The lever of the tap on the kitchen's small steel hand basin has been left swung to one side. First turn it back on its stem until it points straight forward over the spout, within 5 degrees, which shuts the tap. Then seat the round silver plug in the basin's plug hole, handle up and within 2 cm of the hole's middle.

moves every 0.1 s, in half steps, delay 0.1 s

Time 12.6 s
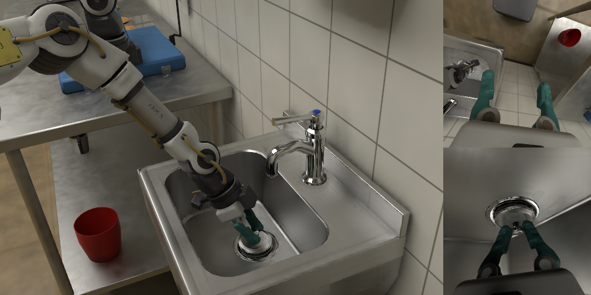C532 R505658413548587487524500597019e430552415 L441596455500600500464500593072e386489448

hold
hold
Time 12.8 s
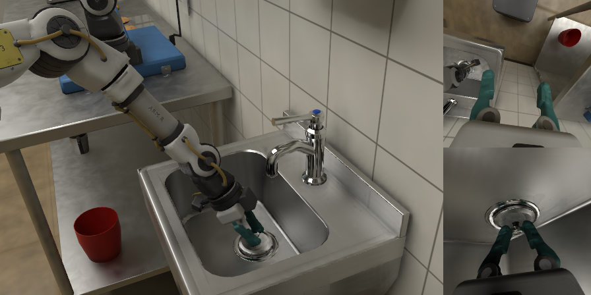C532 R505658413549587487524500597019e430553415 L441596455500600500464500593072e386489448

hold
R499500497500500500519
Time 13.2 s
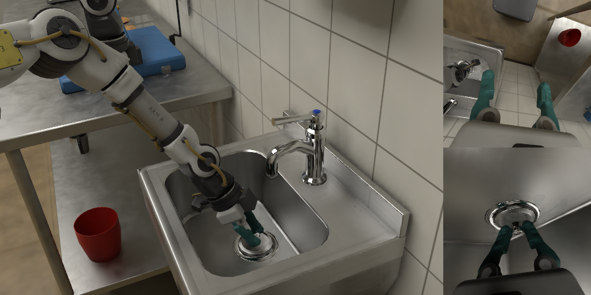C532 R505658413549586488524500597019e430553415 L441596455500600500464500593072e386489448

hold
hold
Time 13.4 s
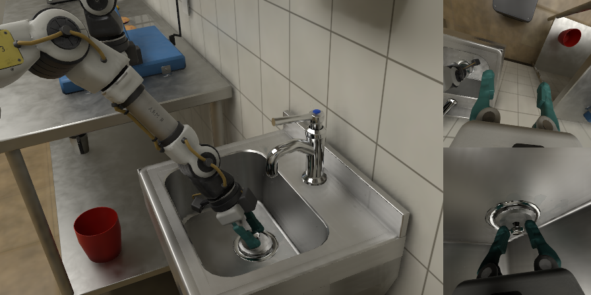C532 R505659413549587487524500597038e430553414 L441596455500600500464500593072e386489448

R498498499
R498486499
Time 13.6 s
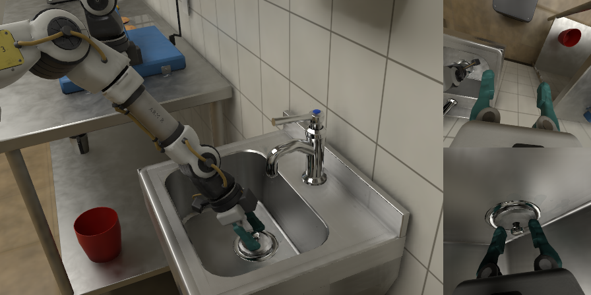C532 R505659413548587487524500597038e430553414 L441596455500600500464500593072e386489448

R498466499
R495440502
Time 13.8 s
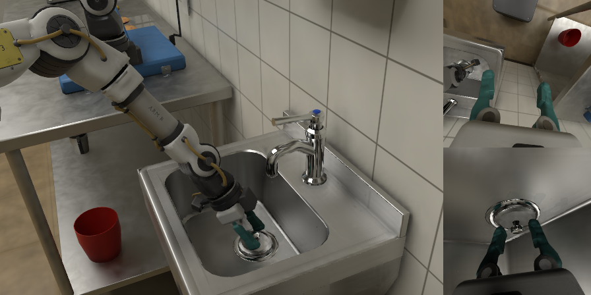C532 R505656413549587488524500597038e430550415 L441596455500600500464500593072e386489448

R491418507
R484404513
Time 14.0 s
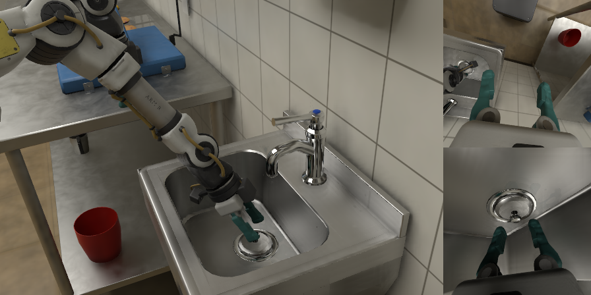C532 R504649414549587488524500597038e429543415 L441596455500600500464500593072e386489448

R477396517
R470394519
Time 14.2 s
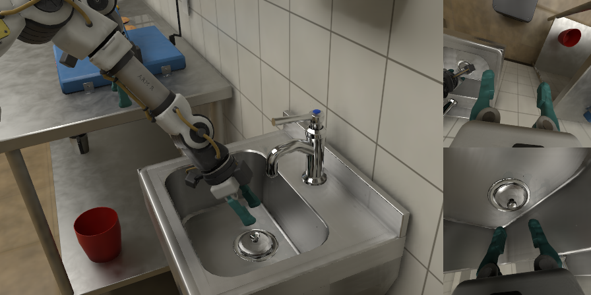C532 R503641415549586488524500597038e427539416 L441596455500600500464500593072e386489448

R463394520
R453402517
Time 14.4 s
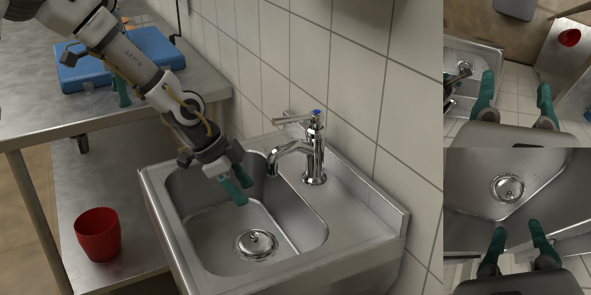C532 R499628417549586488524500597038e420526416 L441596455500600500464500593072e386489448

R445410511
R442432502
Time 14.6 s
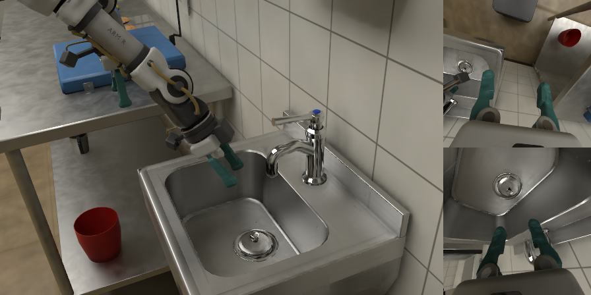C532 R493619419549586488524500597038e413518415 L441596455500600500464500593072e386489448

R445458494
R459482489
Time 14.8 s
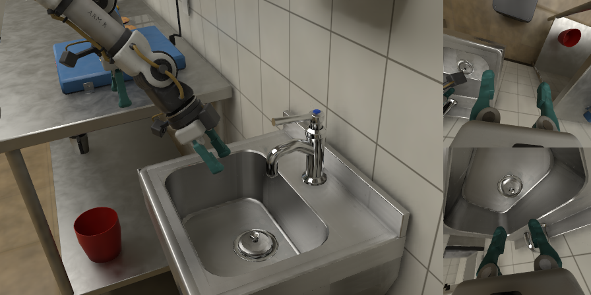C532 R488614419549586488524500597038e408514415 L441596455500600500464500593072e386489448

R479494492
R493498495
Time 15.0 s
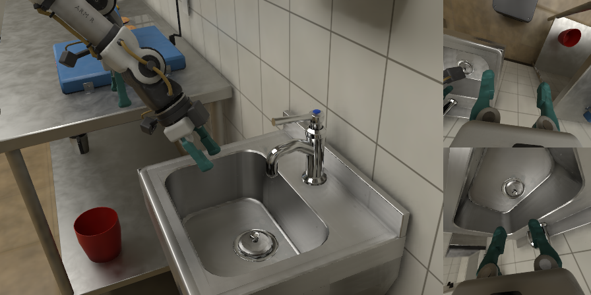C532 R485614418549586488524500597038e406512415 L441596455500600500464500593072e386489448

R498498499
hold
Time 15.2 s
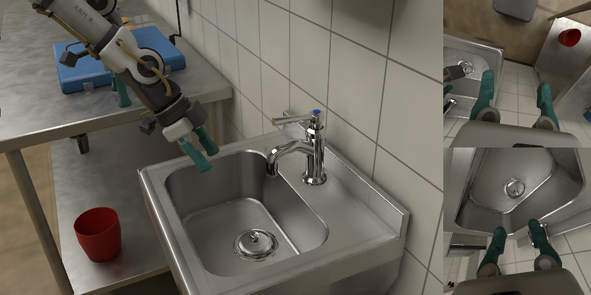C532 R485614418549587488524500597038e406512415 L441596455500600500464500593072e386489448

hold
hold
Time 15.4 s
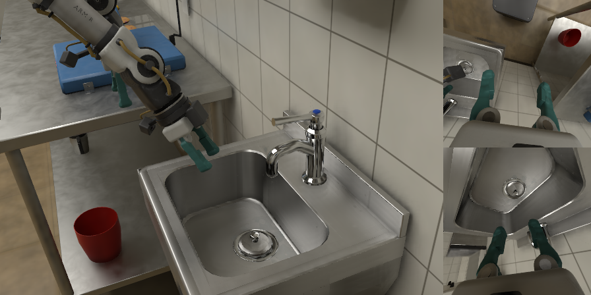C532 R485613418549587487524500597038e406512415 L441596455500600500464500593072e386489448

L499498497
hold
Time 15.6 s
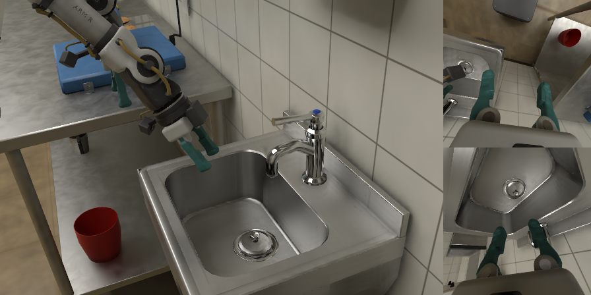C532 R485613418549587487524500597038e406512415 L441596455500600500464500593072e386489448

hold
hold
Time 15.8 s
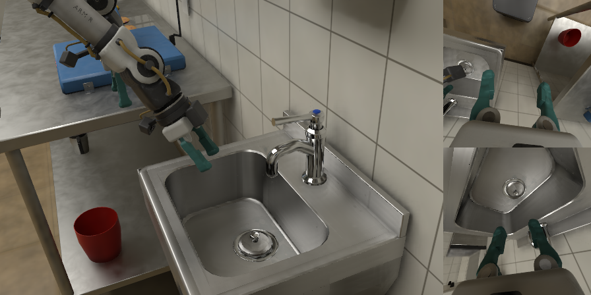C532 R485613418549587487524500597038e406512415 L441596455500600500464500593072e386489448

hold
hold
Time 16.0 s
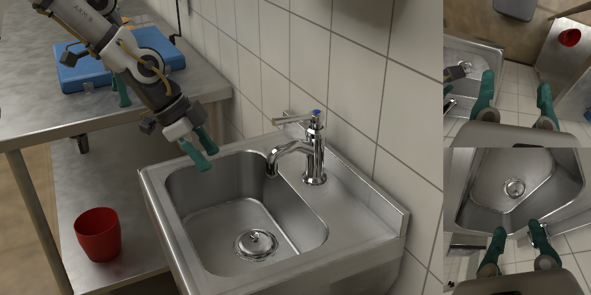C532 R485613418549587487524500597038e406512415 L441596455500600500464500593072e386489448

hold
hold
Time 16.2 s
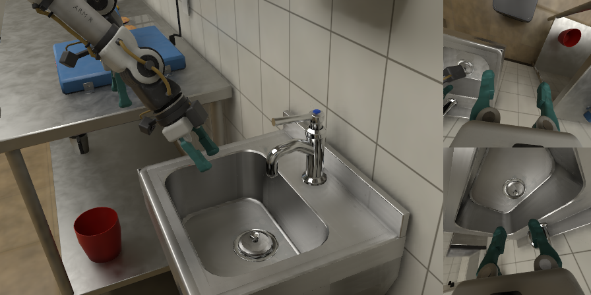C532 R485613418549587487524500597038e406512415 L441596455500600500464500593072e386489448

hold
hold
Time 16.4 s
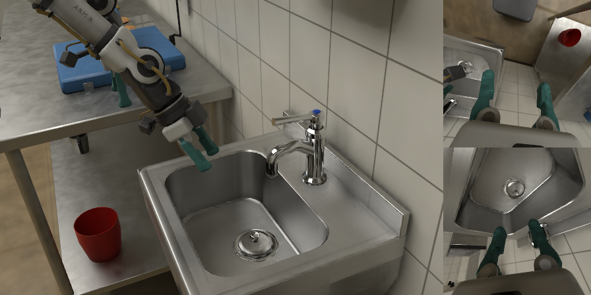C532 R485613418549587487524500597038e406512415 L441596455500600500464500593072e386489448

hold
hold
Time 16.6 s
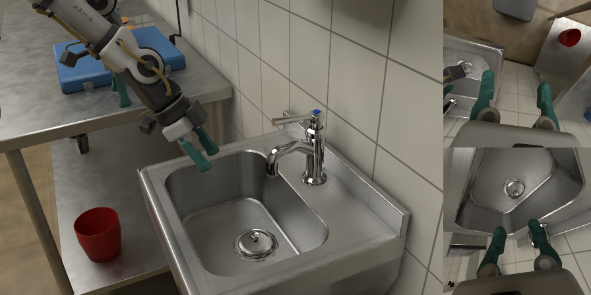C532 R485613418549587487524500597038e406512415 L441596455500600500464500593072e386489448

done
